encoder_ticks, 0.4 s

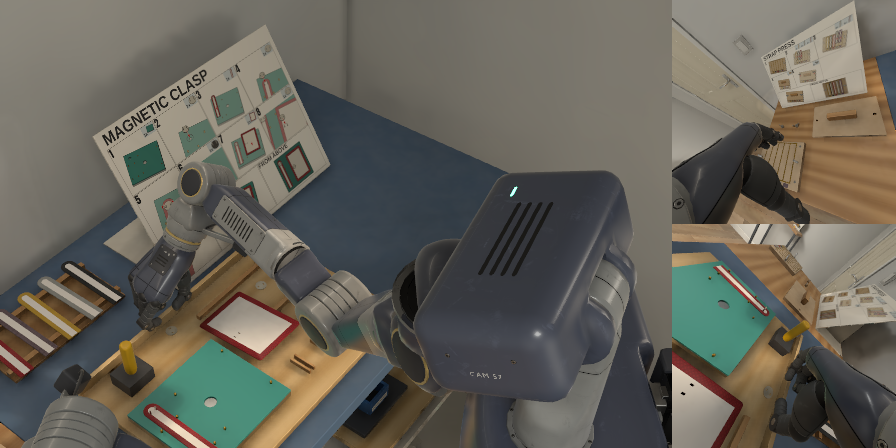R joints 58 54 -14 41 49 -95 -101, 476 -550 43, 9 -7 -99, 61 80 0, 15, tips 17 25 106, 17 68 108, 6 43 74, -10 41 66, -21 39 59. L joints -53 64 30 81 -45 -98 6, 547 -43 267, 0 0 -100, -100 0 0, 96, tips 15 12 123, 21 -106 124, 4 -106 125, -13 -107 122, -28 -104 102. Torso joints 582. Base. Camera 206 420 1167, 0 -73 -69, -100 0 0
2708,2665,1892,2512,2603,968,898,15,17,25,106,17,68,108,6,43,74,-10,41,66,-21,39,59,1440,2774,2393,2975,1537,936,2121,96,15,12,123,21,-106,124,4,-106,125,-13,-107,122,-28,-104,102,582,0,0,2048

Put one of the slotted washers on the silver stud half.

2706,2662,1892,2498,2601,982,886,16,17,25,106,17,69,108,6,43,74,-10,41,66,-21,39,59,1440,2774,2393,2975,1537,935,2121,96,15,12,123,21,-106,124,4,-106,125,-13,-107,122,-28,-104,102,582,0,0,2048
